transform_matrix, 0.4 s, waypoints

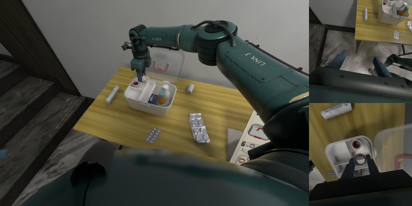R 624 -139 900, 3 1 -100, 78 -63 2, 35. L 377 350 988, 45 -45 -77, -71 -71 1, 80. Base. Head -19 51. Camera 101 -25 1348, 59 -21 -78, -33 -94 0
right matrix: 0.628 0.777 0.032 0.624 0.777 -0.629 0.014 -0.139 0.031 0.016 -0.999 0.900; gripper: 0.035
left matrix: 0.549 -0.707 0.446 0.377 -0.542 -0.707 -0.455 0.350 0.637 0.008 -0.771 0.988; gripper: 0.080
base: 0.000 0.000 0.000
head: -0.334 0.894

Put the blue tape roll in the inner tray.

right matrix: 0.622 0.783 0.032 0.624 0.783 -0.622 0.014 -0.138 0.031 0.016 -0.999 0.874; gripper: 0.027
